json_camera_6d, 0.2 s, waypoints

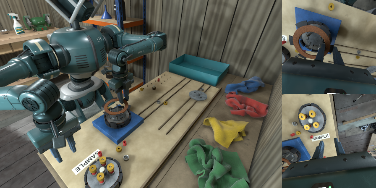R -226 177 462, 0 83 56, -65 42 -63, 34. L -80 23 729, 5 80 59, 64 -48 60, 26. Base. Camera 567, -1 -83 -56
{"right": {"position": [-0.226, 0.177, 0.462], "rotation": [0.761, 0.365, -0.537, -0.649, 0.424, -0.632], "gripper": 0.034}, "left": {"position": [-0.080, 0.023, 0.729], "rotation": [-0.766, -0.350, 0.539, 0.640, -0.484, 0.597], "gripper": 0.026}, "base": [0.000, 0.000, 0.000]}

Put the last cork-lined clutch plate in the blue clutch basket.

{"right": {"position": [-0.226, 0.177, 0.462], "rotation": [0.761, 0.364, -0.537, -0.649, 0.424, -0.632], "gripper": 0.034}, "left": {"position": [-0.080, 0.025, 0.732], "rotation": [-0.766, -0.352, 0.538, 0.641, -0.477, 0.601], "gripper": 0.000}, "base": [0.000, 0.000, 0.000]}
